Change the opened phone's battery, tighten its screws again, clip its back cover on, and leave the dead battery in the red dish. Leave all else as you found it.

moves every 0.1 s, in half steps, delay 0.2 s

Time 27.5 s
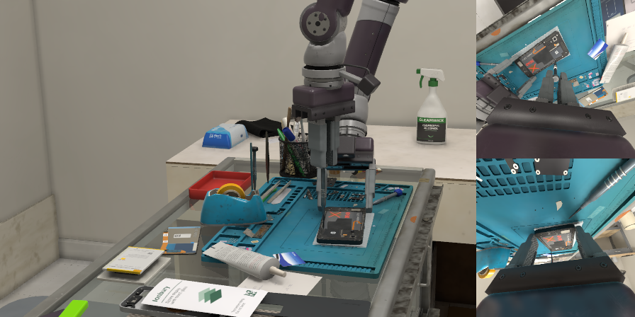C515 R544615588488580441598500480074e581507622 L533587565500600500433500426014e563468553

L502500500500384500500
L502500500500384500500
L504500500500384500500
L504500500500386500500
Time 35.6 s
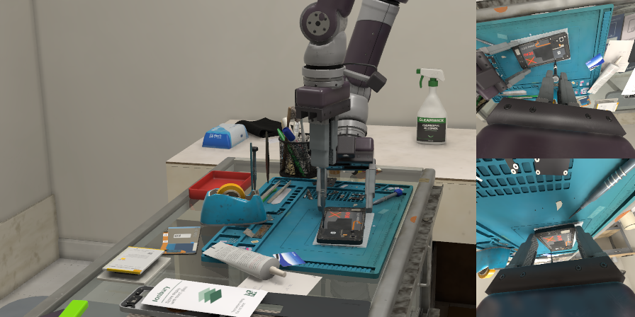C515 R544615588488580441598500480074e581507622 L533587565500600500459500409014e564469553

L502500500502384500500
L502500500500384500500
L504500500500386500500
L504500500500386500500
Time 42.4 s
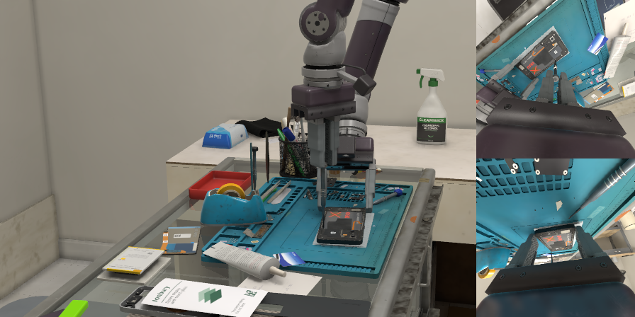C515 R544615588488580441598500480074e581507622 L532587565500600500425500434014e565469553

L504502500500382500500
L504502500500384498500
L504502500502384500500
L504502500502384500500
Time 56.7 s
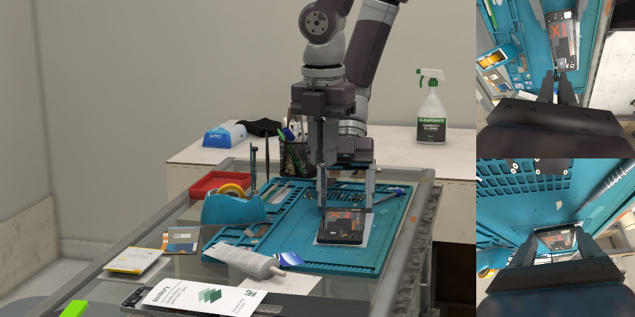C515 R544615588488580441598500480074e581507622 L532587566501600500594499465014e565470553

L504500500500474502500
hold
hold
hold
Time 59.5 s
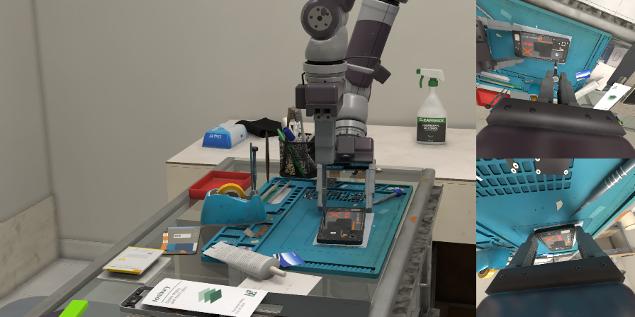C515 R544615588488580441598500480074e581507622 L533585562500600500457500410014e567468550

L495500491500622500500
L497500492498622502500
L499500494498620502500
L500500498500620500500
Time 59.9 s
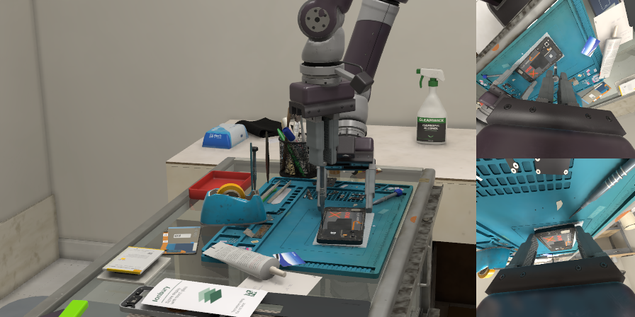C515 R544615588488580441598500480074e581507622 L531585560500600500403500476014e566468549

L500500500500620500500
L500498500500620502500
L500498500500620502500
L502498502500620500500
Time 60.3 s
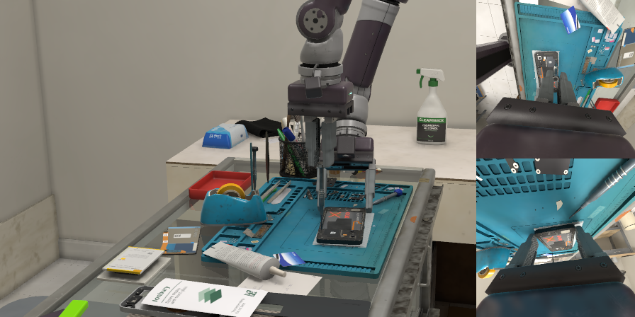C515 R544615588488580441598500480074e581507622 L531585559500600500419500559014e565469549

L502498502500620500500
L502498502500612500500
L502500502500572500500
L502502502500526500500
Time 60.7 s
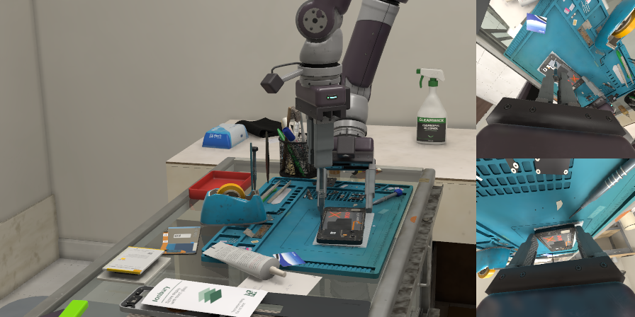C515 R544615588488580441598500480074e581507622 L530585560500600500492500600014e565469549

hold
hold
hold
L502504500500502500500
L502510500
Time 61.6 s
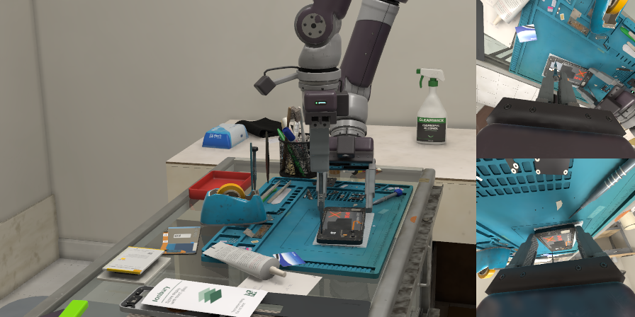C515 R544615588488580441598499480074e581507622 L530587560500600500504500600014e564470549

hold
hold
hold
hold
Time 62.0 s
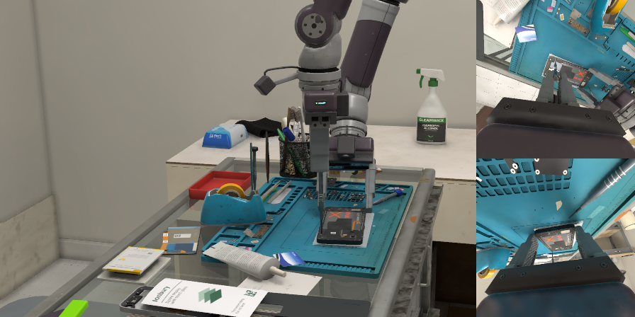C515 R544615588488580441598499480074e581507622 L530587560500600500504500600014e564470549

hold
hold
hold
L502500498
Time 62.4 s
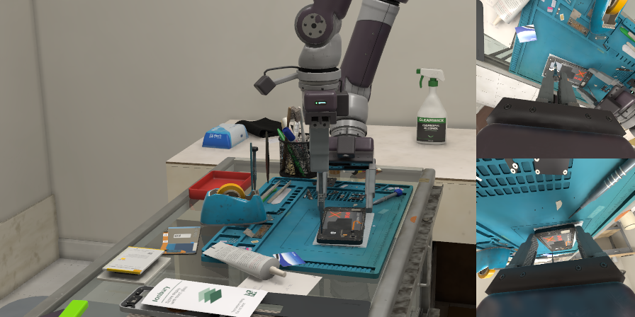C515 R544615588488580441598499480074e581507622 L530587560500600500504500600014e564470549

L502498498
hold
hold
hold
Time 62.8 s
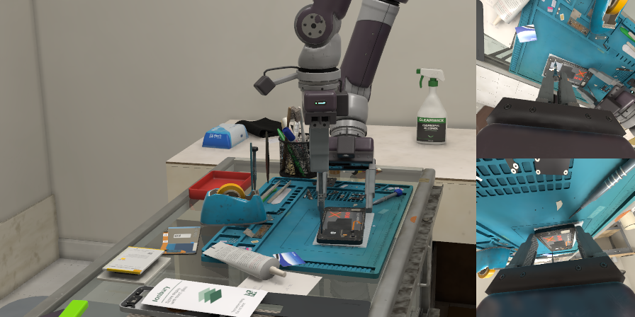C515 R544615588488580441598500480074e581507622 L530587560501600500504500600014e564470549

L502500500
L500502500
L502504500
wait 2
L502500498
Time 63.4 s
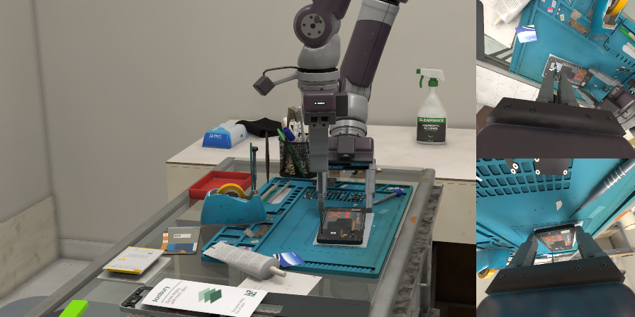C515 R544615588488580441598499480074e581507622 L530587560500600500504500600014e564470549

L502498498
L502498500
L500498500
hold
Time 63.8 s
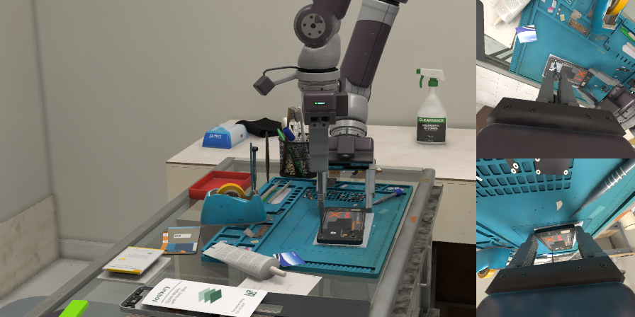C515 R544615588488580441598500480074e581507622 L530587560501600500504500600014e564470549

L502500500
L502502502
L502502502
hold
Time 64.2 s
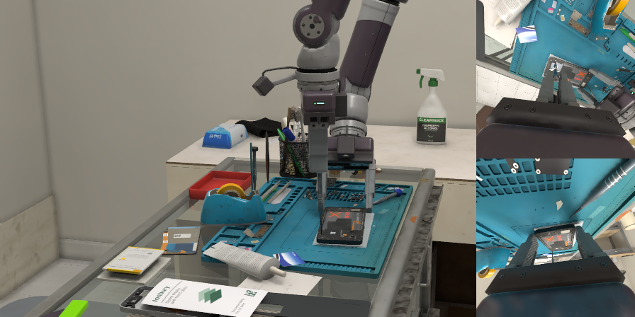C515 R544615588488580441598500480074e581507622 L530587560501600500504500600014e564470549

hold
L504500500
L504498500
L502496502
hold
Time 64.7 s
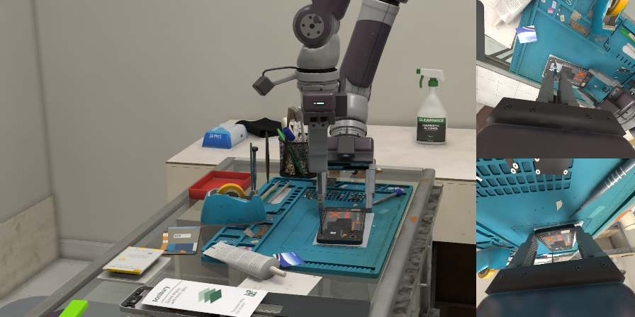C515 R544615588488580441598500480074e581507622 L530587560500600500504500600014e564470549

L500498502
L502502500
hold
L504504500
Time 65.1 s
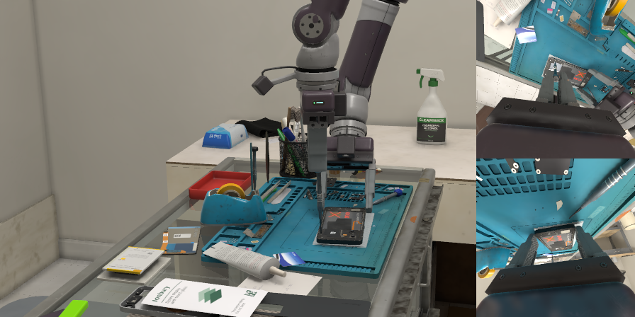C515 R544615588488580441598500480074e581507622 L529587560501600500504500600014e564470549

hold
hold
hold
hold
L502504500500494500500
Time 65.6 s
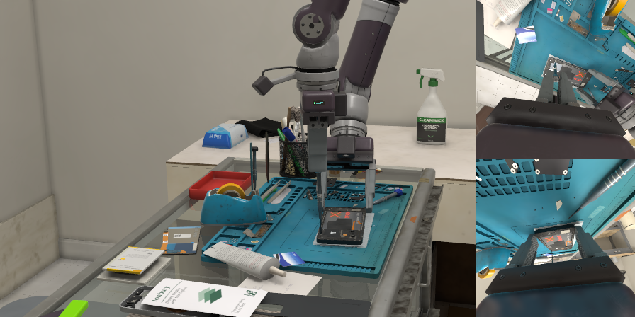C515 R544615588488580441598499480074e581507622 L529587560500600500504500600014e564471549

L502504500500488500500
L504504498502484500500
L504504498502480500500
L504504498500476500500
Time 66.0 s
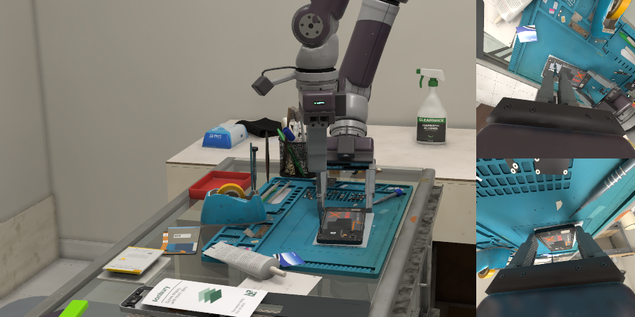C515 R544615588488580441598499480074e581507622 L529587560500600500497500600014e564471549

L504504498500472500500
L504504498500466500500
L504504498500458500500
L504504498500446500500
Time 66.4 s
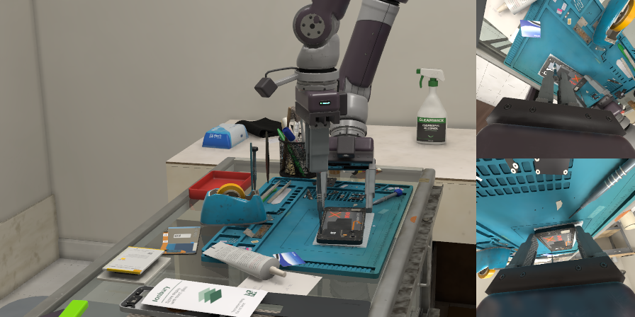C515 R544615588488580441598500480074e581507622 L529587560500600501478499598014e564470549

L504504496500434500500
L504504496500414498500
L506504497500394498500
L508504497500384500500
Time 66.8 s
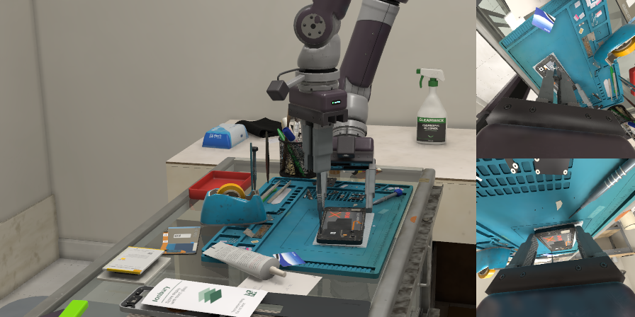C515 R544615588488580441598500480074e581507622 L529587559500600500436500577014e564470549

L508504497500382500500
L508504499500384498500
L508504501500384498500
L510504501500384498500
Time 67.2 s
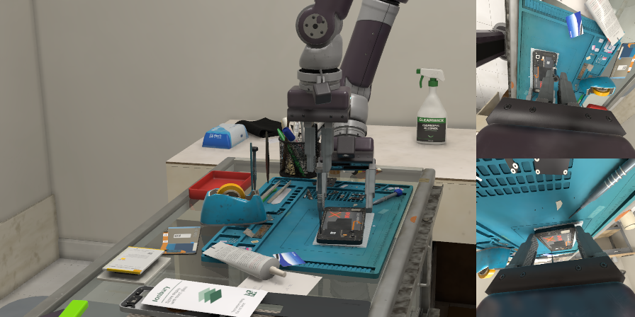C515 R544615588488580441598500480074e581507622 L530587559500600500400500494014e564470548

L510504501500384500500
L508504503500384500500
L508504503502382498500
L506504505502382498500
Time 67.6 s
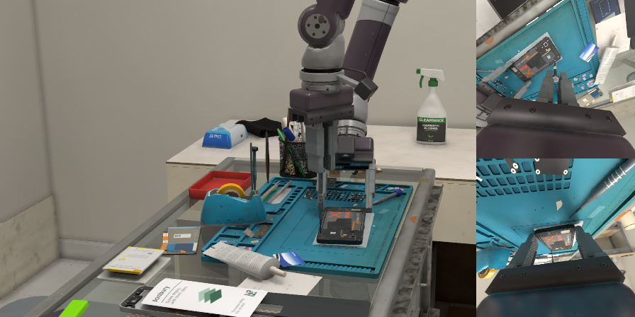C515 R544615588488580441598500480074e581507622 L531587559500600500429499429014e565470549

L504504504500384498500
L504504504500384500500
L504504504502384500500
L504504504502384500500
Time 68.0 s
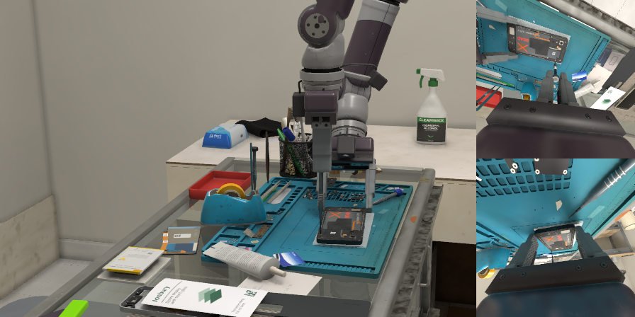C515 R544615588488580441598499480074e581507622 L531587560500600500505500400014e564470549

L502504502502382500500
L502504502500382500500
L500504502500384500500
L500504502500386500500
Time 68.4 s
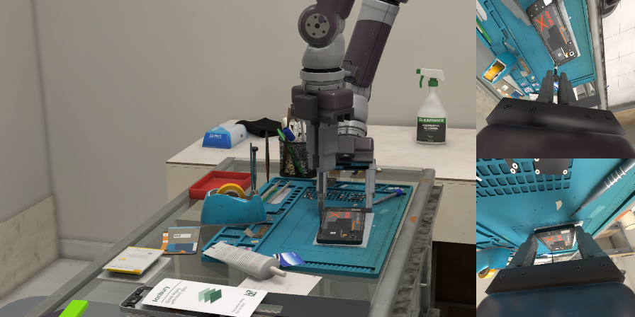C515 R544615588488580441598500480074e581507622 L531587560500600500578500438014e564470550

L500504500502384500500
L500504500502384500500
L500504500500384500500
L502504500500382500500
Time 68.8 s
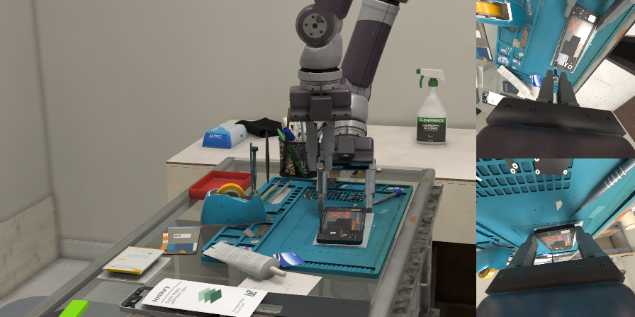C515 R544615588488580441598500480074e581507622 L530587560500600500599500515014e564470550

L502504498500390500500
L502498498500430500500
L504494498
L504494500
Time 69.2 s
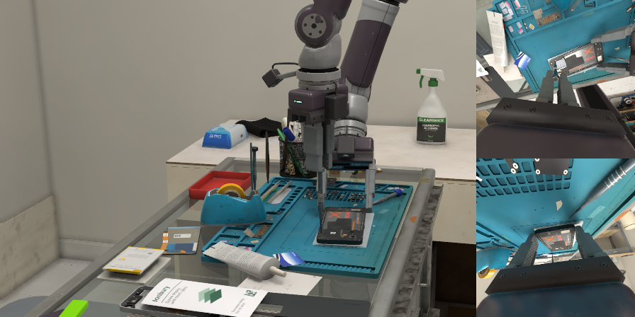C515 R544615588488580441598500480074e581507622 L530587560500600500564500577014e564470549

hold
hold
hold
L502498500500544500500
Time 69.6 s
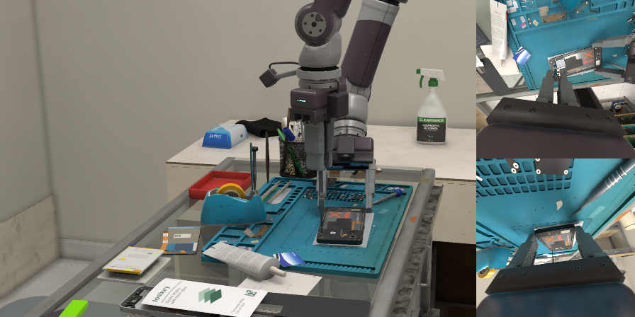C515 R544615588488580441598500480074e581507622 L530587560500600500564500577014e564470549

L504498500500588500500
L506498503500608500500
L506498503500610500500
L504498500500610500500
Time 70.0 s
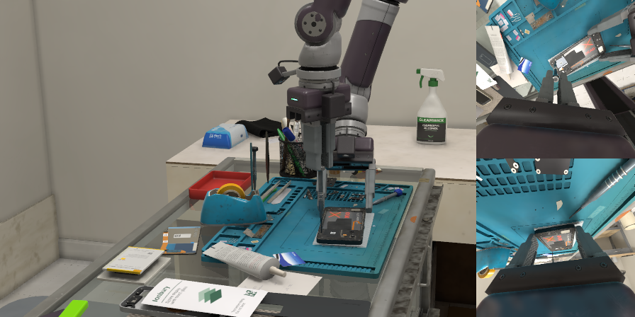C515 R544615588488580441598500480074e581507622 L531587560501600500593500536014e565470550

L504498498500610500500
L504498498500610500500
L504498498500612500500
L504498498500610500500
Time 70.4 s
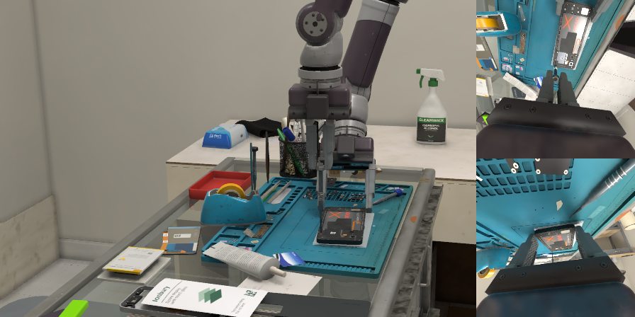C515 R544615588488580441598500480074e581507622 L531587560500600500586500450014e565470549

L504498498500610500500
L504498498500610500500
L502498498500610500500
L502500498500610500500
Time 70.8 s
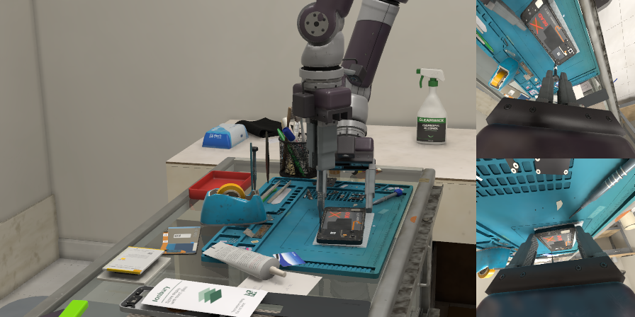C515 R544615588488580441598500480074e581507622 L531587560500600500533500406014e565469549

L502500498500610500500
L502498498500610500500
L500498498500612502500
L500498498500612502500
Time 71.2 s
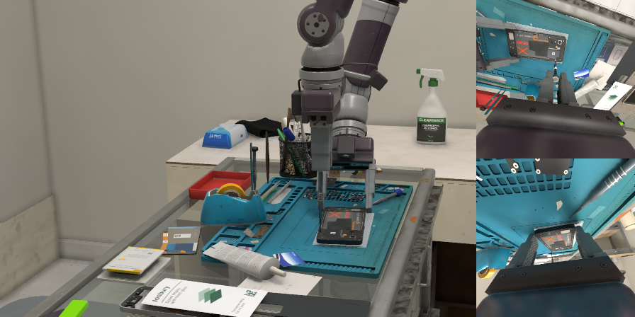C515 R544615588488580441598500480074e581507622 L531587559501600500447501415014e565469549

L500498498500612500500
L500498500498610500500
L500498500500610502500
L502498500500612502500
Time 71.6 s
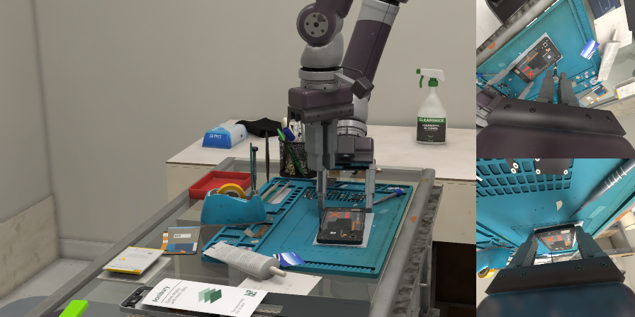C515 R544615588488580441598500480074e581507622 L531587559501600500405501470014e564470549

L502498500500610500500
L500498502500610500500
L500498502500610500500
L500498502500612502500
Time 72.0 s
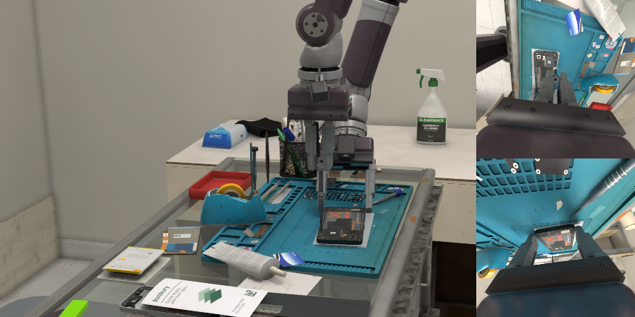C515 R544615588488580441598500480074e581507622 L530587559501600500412500548014e564470549

L502498502500612502500
L502498502500610502500
L504498502500602500500
L502498502500566500500
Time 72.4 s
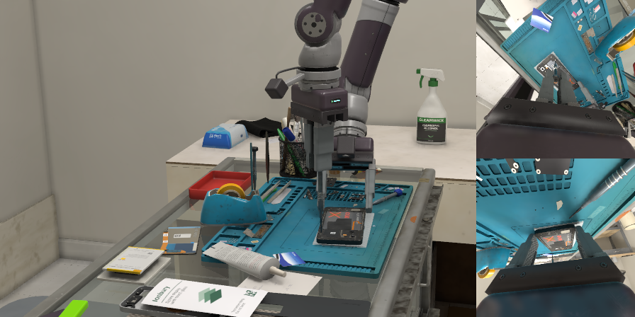C515 R544615588488580441598500480074e581507622 L530587560500600500474500597014e564470549

L502500502500526500500
hold
hold
hold
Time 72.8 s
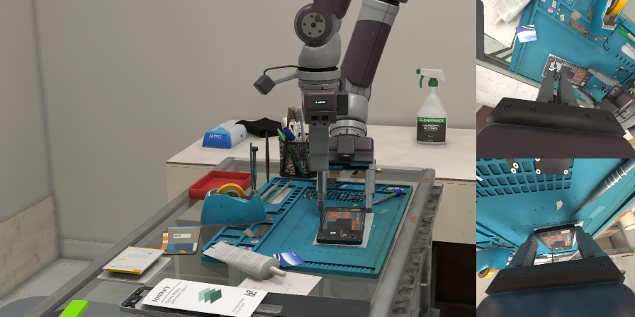C515 R544615588488580441598500480074e581507622 L530587560500600500503500600014e564470549

L502498500
L500500500
L500500500500502500500
L500502500
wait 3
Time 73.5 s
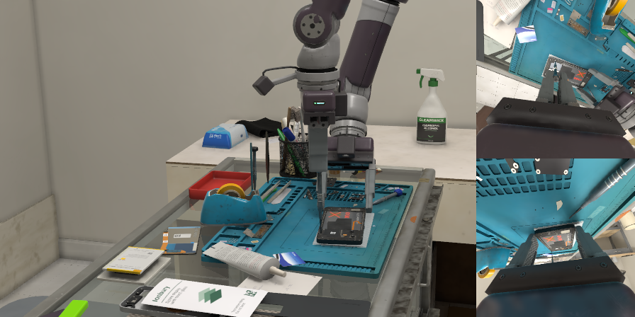C515 R544615588488580441598500480074e581507622 L529587560501600500504500600014e564470549

L504502500500498500500
L504502500500494500500
L504502498500488500500
L502502498500484500500
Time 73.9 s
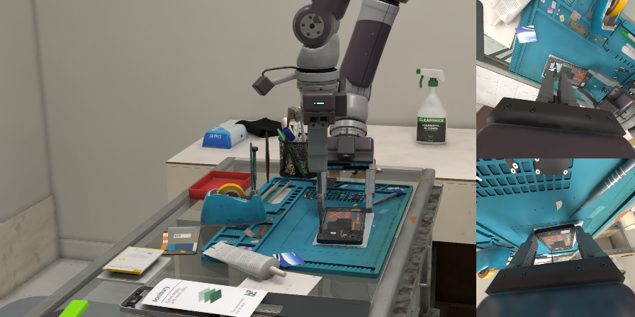C515 R544615588488580441598500480074e581507622 L530587560500600500502500600014e564470549

L502502498500480500500
L504502500500476500500
L504502500500472500500
L504502498500466500500
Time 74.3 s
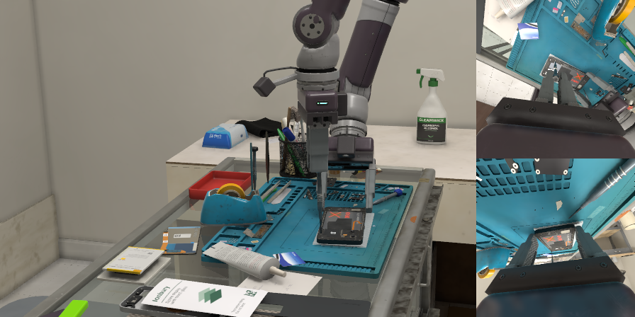C515 R544615588488580441598500480074e581507622 L529587560500600500489500599014e564470549

L504502498500458500500
L504502498500446500500
L504502498500434500500
L504502498500414500500
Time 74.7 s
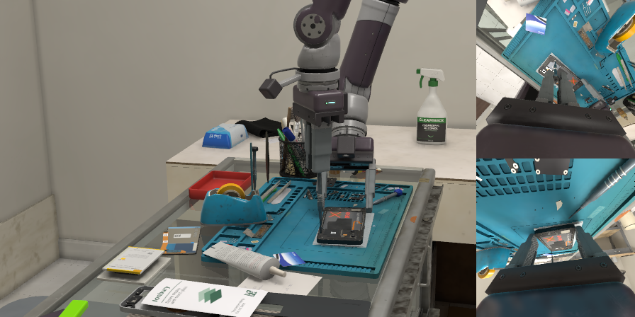C515 R544615588488580441598500480074e581507622 L530587559500600500460500592014e564470549

L504502498500396500500
L506502499500386500500
L506502499502384500500
L506502499502384500500
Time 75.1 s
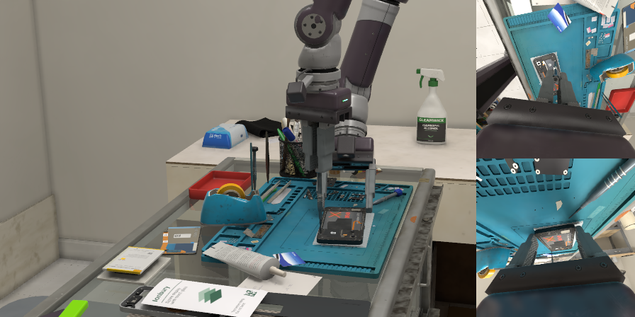C515 R544615588488580441598500480074e581507622 L530587559500600500410500544014e564470549

L506502501500384500500
L508502501500382498500
L506502503500382498500
L506502503500384500500
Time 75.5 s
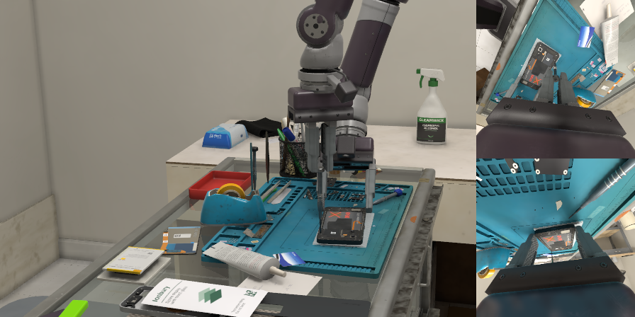C515 R544615588488580441598500480074e581507622 L531587559500600500407500463014e564470549

L506502503500384500500
L506502503502384500500
L506502503502384500500
L504502502502384500500
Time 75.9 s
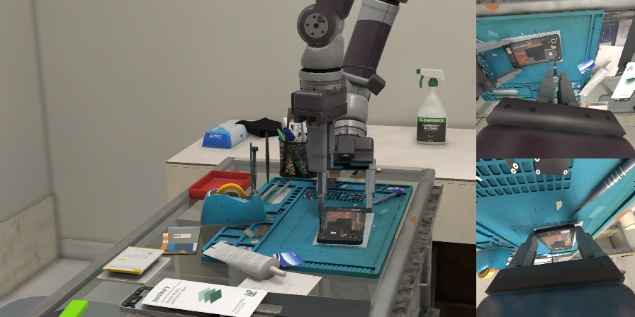C515 R544615588488580441598500480074e581507622 L531587560500600500465500406014e565470549

L504502504502384498500
L502502504502384498500
L502502502500384500500
L502502502500384500500
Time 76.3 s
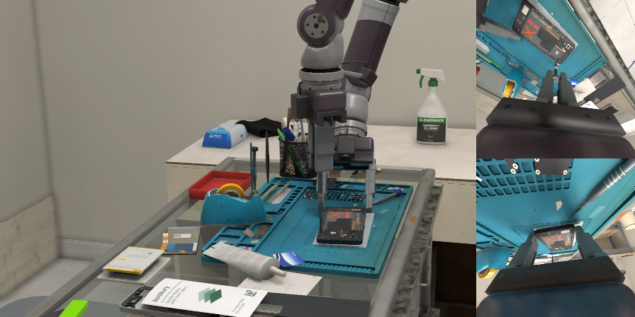C515 R544615588488580441598500480074e581507622 L531587560500600500546500411014e564470549

L502502502502382500500
L502502500502384500500
L502502500500384500500
L502502500500384500500
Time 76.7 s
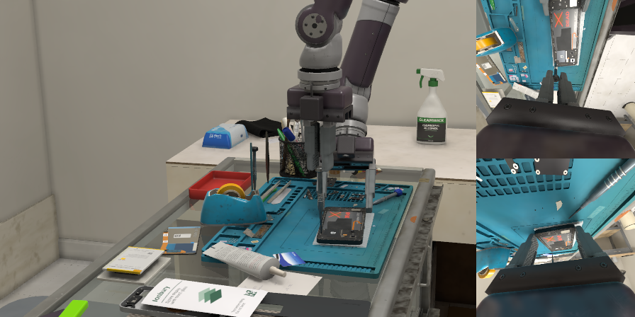C515 R544615588488580441598500480074e581507622 L531587560501600500597500474014e564470549

L502502500500384500500
L502502500500382500500
L502500498500390500500
L502496498500428500500
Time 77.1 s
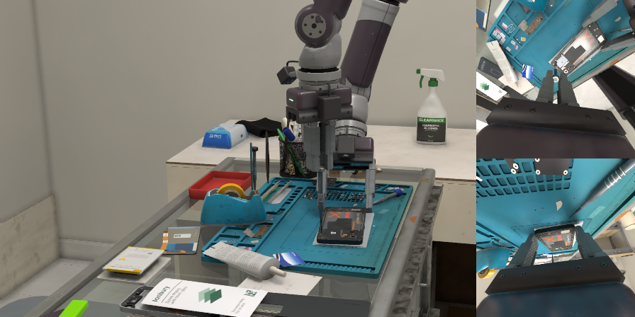C515 R544615588488580441598500480074e581507622 L530587560500600500584500554014e564470549

L502492500
hold
hold
hold
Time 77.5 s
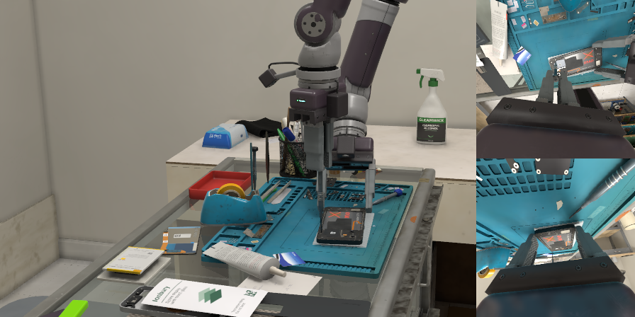C515 R544615588488580441598500480074e581507622 L530587560500600500563500577014e564470549

L504498500500544500500
L504498500500588500500
L504498500500608500500
L504498500500610500500
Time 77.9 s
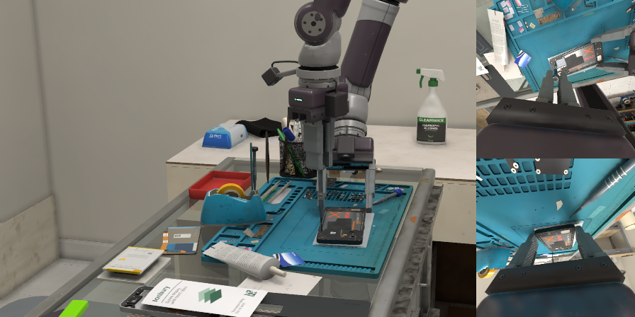C515 R544615588488580441598500480074e581507622 L530587560501600500584499554014e565470549

L504498500500612500500
L504498500502610500500
L504498500502610500500
L504498500500610500500
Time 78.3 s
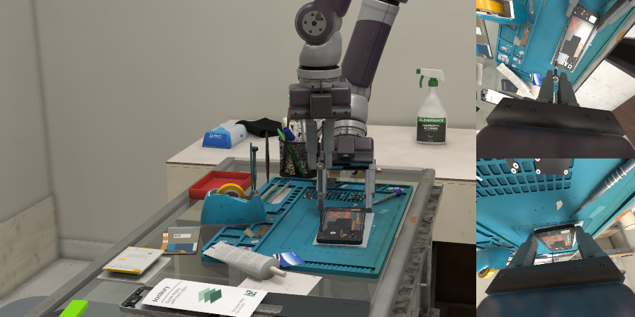C515 R544615588488580441598500480074e581507622 L531587560501600500598500478014e565470549

L504498498500612502500
L504498498500610500500
L504498498500612500500
L502498498500610500500
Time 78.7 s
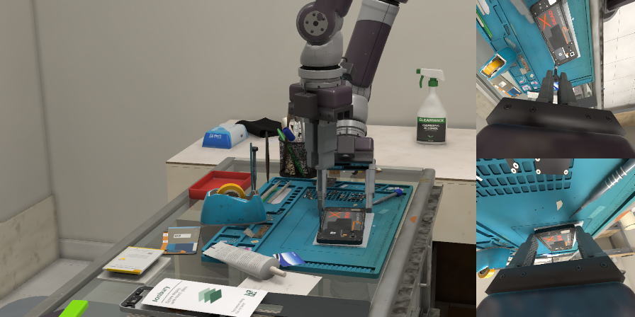C515 R544615588488580441598500480074e581507622 L531586560500600501552500414014e565469549

L502500498500610502500
L502500498498610502500
L502498498498610500500
L502498498500610500500
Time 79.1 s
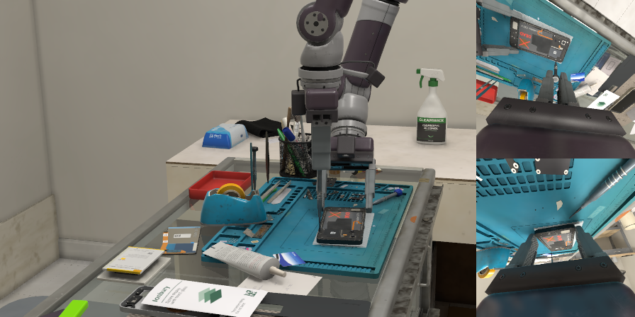C515 R544615588488580441598500480074e581507622 L531587560500600500474500403014e565469549

L502498500500612500500
L502498500500612500500
L500498500500612502500
L500498498500610502500
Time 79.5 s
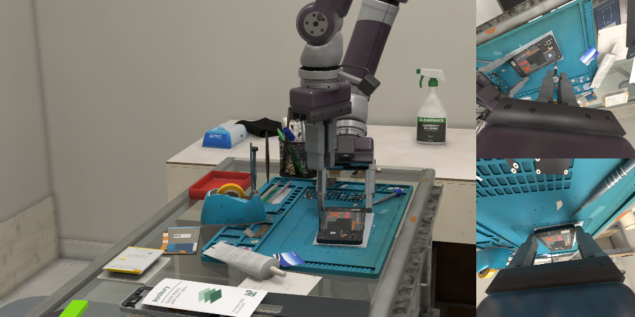C515 R544615588488580441598500480074e581507622 L531587560501600500412501452014e565470549

L502498500500612500500
L502498500500610500500
L500498500500612502500
L500498500500612502500
